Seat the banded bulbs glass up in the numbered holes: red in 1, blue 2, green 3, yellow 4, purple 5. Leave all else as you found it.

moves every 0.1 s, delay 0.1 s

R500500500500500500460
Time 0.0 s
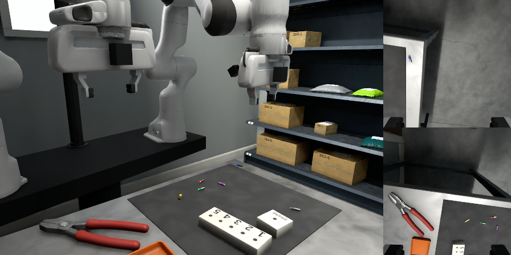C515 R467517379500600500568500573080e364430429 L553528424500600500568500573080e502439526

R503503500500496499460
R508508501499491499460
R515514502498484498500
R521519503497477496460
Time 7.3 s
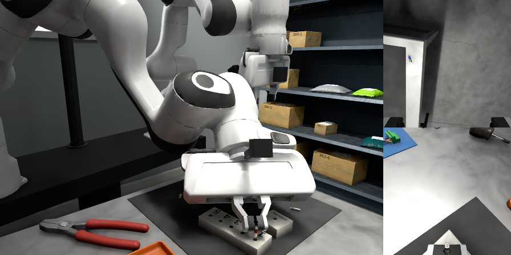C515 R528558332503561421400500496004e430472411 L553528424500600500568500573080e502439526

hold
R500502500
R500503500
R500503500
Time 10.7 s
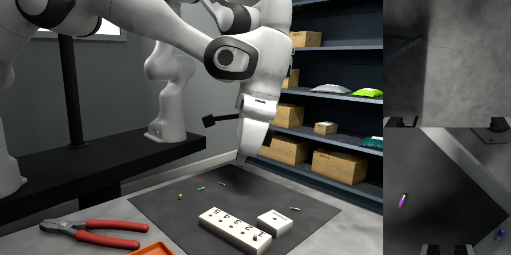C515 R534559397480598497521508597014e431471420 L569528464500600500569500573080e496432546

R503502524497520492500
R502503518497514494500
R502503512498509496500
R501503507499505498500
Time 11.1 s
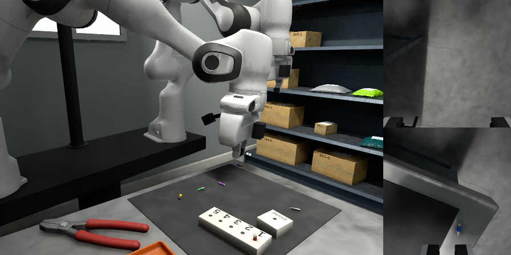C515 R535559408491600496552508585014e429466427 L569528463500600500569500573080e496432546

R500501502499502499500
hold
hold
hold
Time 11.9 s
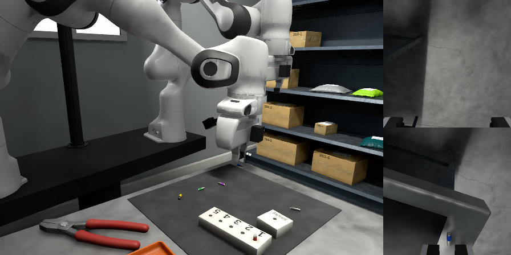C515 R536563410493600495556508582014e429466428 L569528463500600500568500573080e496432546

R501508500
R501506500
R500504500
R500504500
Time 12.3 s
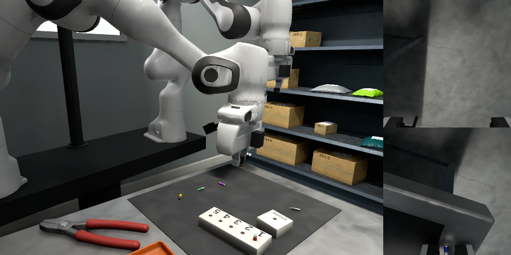C515 R536566411493600495556508582014e430468428 L569528463500600500569500573080e496432546

hold
hold
R500501500500500500495
hold
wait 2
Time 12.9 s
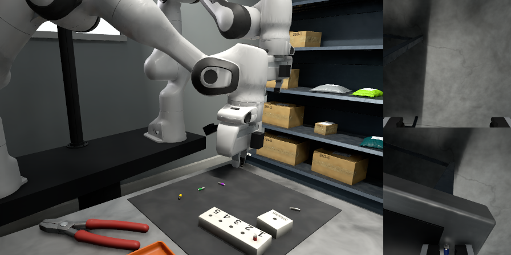C515 R536566410493600495556507582014e430469428 L569528463500600500568500573080e496432546

R500501499500500500497
hold
hold
hold
R500501499500500500497
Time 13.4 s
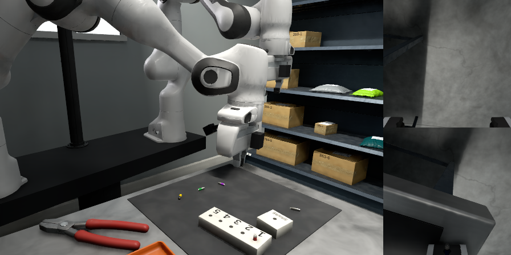C515 R536567411493600496556507583004e430469428 L569528463500600500568500573080e496432546

hold
hold
R500495492500494500504
R500489484501487500500
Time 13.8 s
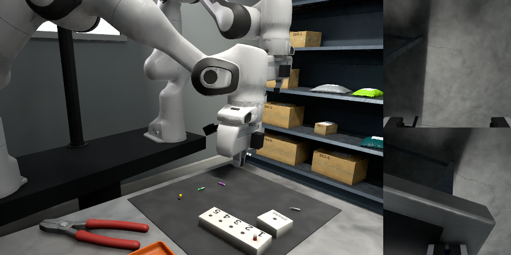C515 R536566410494600496555507583004e430469428 L569528463500600500569500573080e496432546

R500490476502480499500
R501495472503475499500
R501500470503474499500
R500501470503476499500
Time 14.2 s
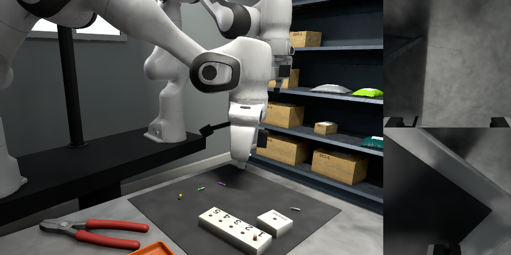C515 R537563399496600497524504597004e429467422 L569528463500600500568500573080e496432546

R500502476503480499500
R500502482502485500500
R500503489501491500500
R500503494501495500500
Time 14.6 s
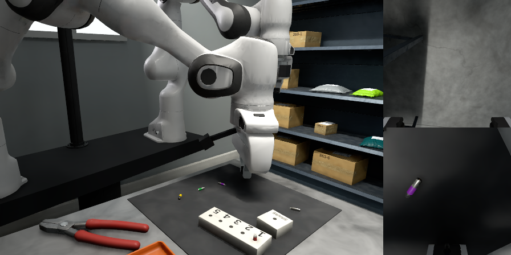C515 R536564389497600499495500600004e429469415 L569528463500600500568500573080e496432546

R500504496500497500500
R500505498
R500504501
R500502501500500500510
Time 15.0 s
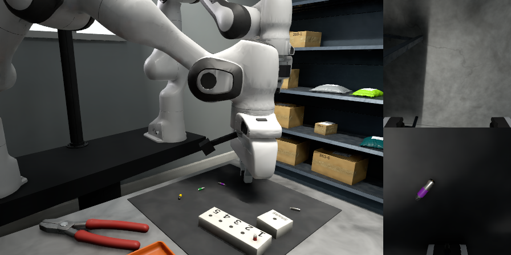C515 R536566388497600500492500600004e430470414 L569528463500600500569500573080e496432546

hold
hold
hold
hold
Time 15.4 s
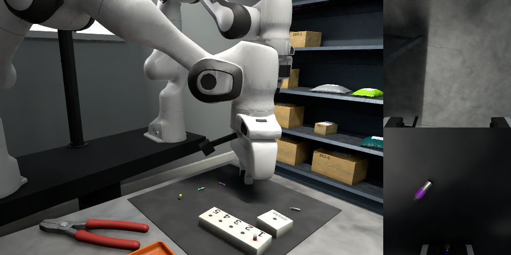C515 R536566388497600500492500600014e430470414 L569528463500600500568500573080e496432546

hold
R501499500501500493500
R501497500501500486500
R500496500502500480500
R501497501502500477500
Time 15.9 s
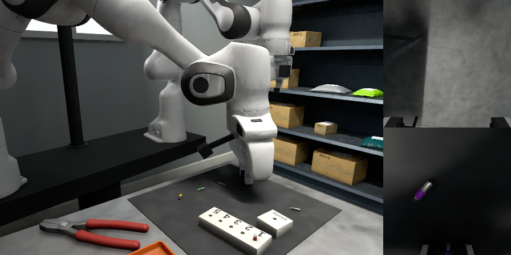C515 R537566388507600500492500600014e427467413 L569528463500600500569500573080e496432546

R500499499502500481500
R500500499501500487500
R500502500501500493500
R500504501500500498495
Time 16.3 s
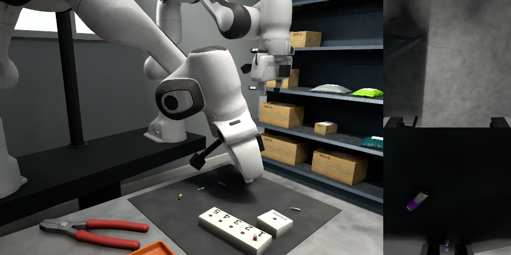C515 R537565388534594503491500600014e422461411 L569528463500600500568500573080e496432546

hold
hold
hold
hold
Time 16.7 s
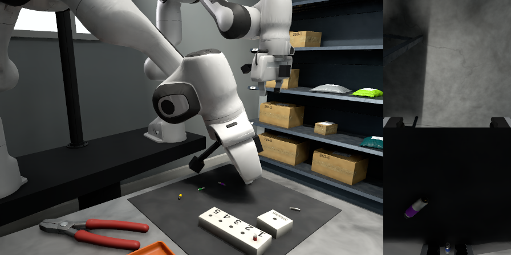C515 R537566388536593503491501600014e422461410 L569528463500600500569500573080e496432546

R500502500500500500497
hold
hold
hold
R500502499500500500497
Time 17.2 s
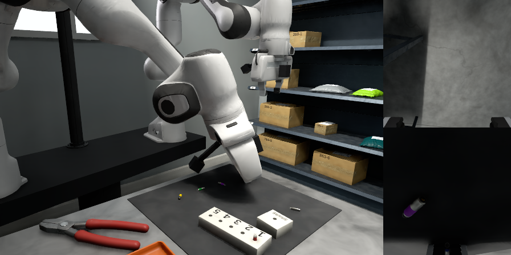C515 R537566388536593503491500600004e422461410 L569528463500600500568500573080e496432546

hold
hold
R499496495500496504504
R497489489499491509500
